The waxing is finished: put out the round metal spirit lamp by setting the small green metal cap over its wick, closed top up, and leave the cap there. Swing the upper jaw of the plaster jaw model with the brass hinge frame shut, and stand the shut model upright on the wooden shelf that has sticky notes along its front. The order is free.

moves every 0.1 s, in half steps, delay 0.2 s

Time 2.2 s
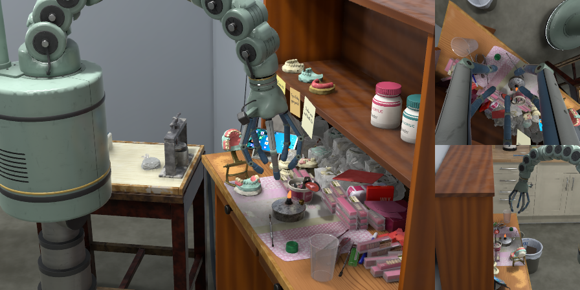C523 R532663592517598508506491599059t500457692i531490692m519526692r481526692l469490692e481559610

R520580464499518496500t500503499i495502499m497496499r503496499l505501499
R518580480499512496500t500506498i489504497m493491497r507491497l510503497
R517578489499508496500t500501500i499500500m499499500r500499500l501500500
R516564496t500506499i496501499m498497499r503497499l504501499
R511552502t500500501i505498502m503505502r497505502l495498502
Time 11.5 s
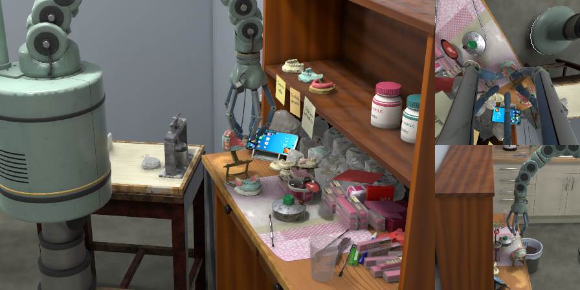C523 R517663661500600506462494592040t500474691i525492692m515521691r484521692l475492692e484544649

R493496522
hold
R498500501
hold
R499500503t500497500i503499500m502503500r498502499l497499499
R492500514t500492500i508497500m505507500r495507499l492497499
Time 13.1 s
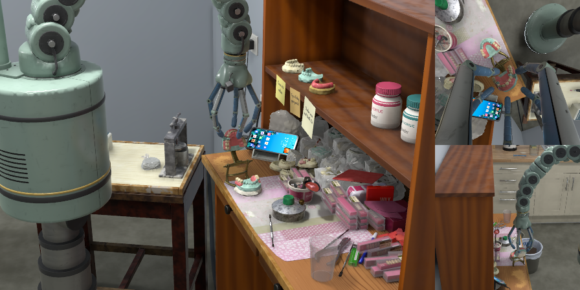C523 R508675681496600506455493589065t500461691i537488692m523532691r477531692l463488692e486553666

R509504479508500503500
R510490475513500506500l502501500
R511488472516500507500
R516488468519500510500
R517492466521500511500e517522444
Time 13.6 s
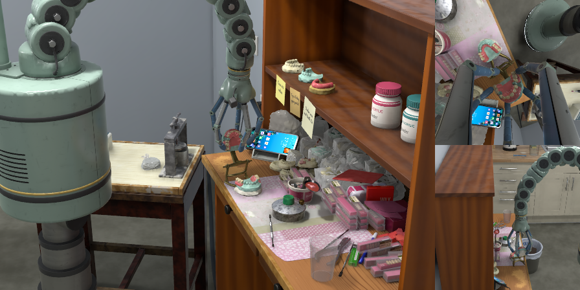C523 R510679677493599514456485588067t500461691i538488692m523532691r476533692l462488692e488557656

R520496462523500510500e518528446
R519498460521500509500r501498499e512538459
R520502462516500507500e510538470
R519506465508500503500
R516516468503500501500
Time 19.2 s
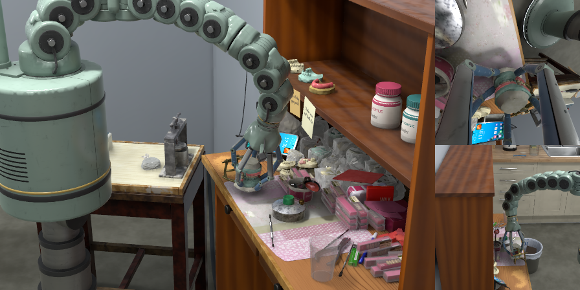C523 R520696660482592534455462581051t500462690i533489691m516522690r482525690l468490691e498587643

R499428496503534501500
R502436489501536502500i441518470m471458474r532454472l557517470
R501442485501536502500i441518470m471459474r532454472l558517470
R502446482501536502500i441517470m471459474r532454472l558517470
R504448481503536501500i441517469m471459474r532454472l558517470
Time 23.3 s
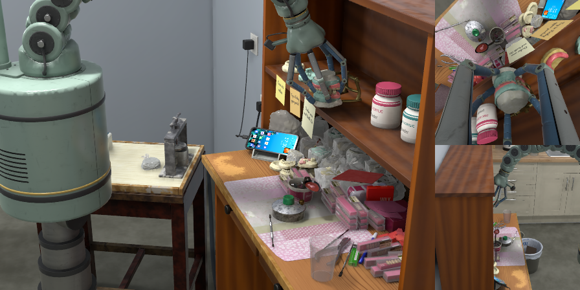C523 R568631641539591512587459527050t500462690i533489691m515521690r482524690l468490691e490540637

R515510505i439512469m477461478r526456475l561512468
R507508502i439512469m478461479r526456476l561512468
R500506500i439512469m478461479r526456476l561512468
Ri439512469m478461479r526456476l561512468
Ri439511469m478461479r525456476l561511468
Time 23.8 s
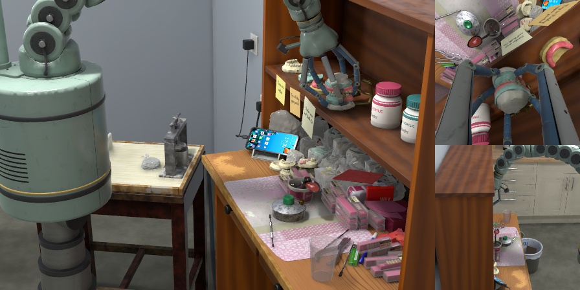C523 R573634642540591512587459527050t500462690i533489691m515521690r482524690l468490691e493544639

Ri439511469m478461479r525456476l561511468
R502502499t500532489i452511480m483470486r520466484l548511479
R502500499t500511497i482503495m494489496r507488496l518503495
R500498500t500499500i500500501m500501500r500501500l499500500
Rt500498500i501500500m501501500
R500496500t500498500i501500500m501502500r499501500l499500500
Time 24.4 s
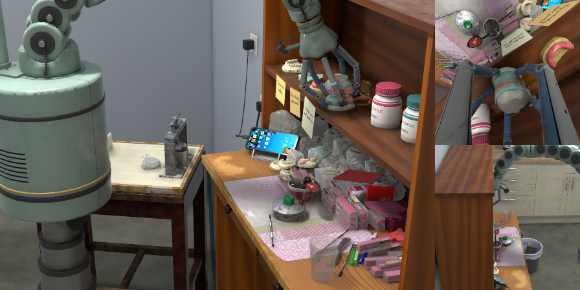C523 R573634642540591512587459527052t500461690i535489691m516521690r482525691l467489691e493544639

R500494500t500498500i501500499m502503500r499501500l499500500
R497492499501500497500t500494501i505498500m505507501r496506500l494498500
R496486500502500495500t500488501i512496500m513518501r489515500l486495500
R497478499503500492500t500483501i516495500m518525500r484522500l483494500
R495468498503500490500t500482501i517495500m517523500r486520500l483494500
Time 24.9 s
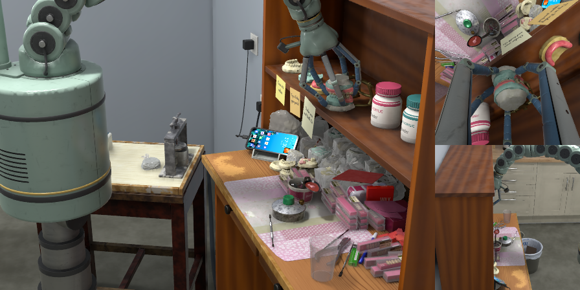C523 R573633642541590512586457526071t500453691i542486692m522531691r476533691l459487691e492543639

R486464497502500493500t500486500i513496500m509513500l487496500
R478456493502500495500t500494500m503504500r497504500
R470448488502500495500t500500499
R442454484t500502500m499499500
R420462477501500502500
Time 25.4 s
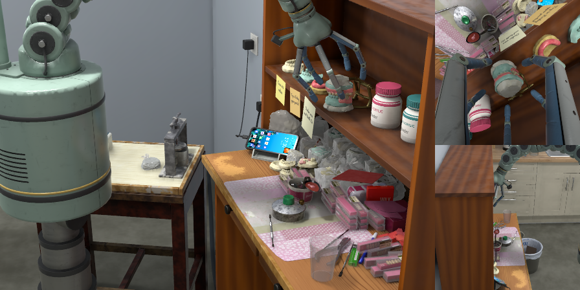C523 R570623641548587514583450525117t500434691i560481692m538552691r462552691l440481692e483532635

R406474472500500506500l499500500
R398482469499498509500
R396486470497498510500e431454477
R405488470499500509500e438460483
R427492477499500509500e452474486
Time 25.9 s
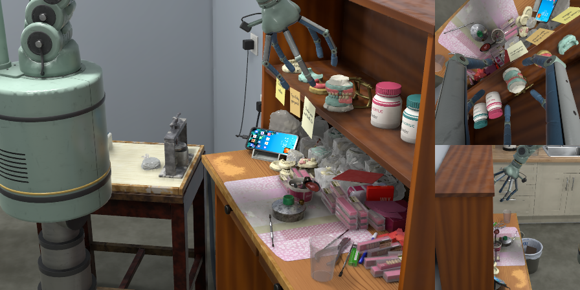C523 R547615635547587513583451526116t500436691i560480692m538552691r462552691l440480692e463518627

R451496485e470486488
R476498492e488492496
hold
hold
hold
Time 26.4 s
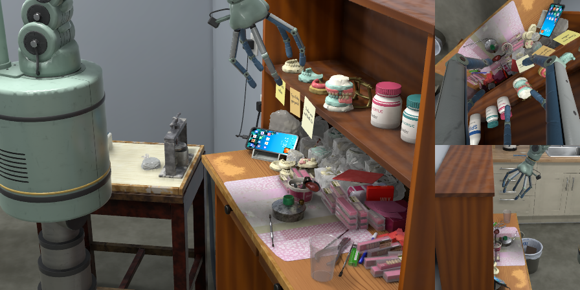C523 R532613630544589513585454526116t500436691i560480692m537552691r462552691l440480692e455514625

hold
hold
hold
hold
hold
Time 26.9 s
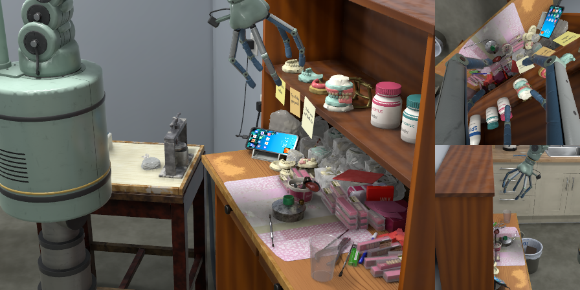C523 R532613630543589513586455526116t500436691i560480692m537552691r462552691l440480692e455514625

hold
hold
hold
hold
hold
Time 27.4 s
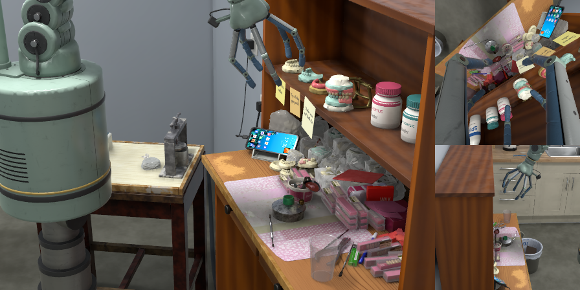C523 R532613630543589513586455526116t500436691i560480692m537552691r462552691l440480692e455514625

done
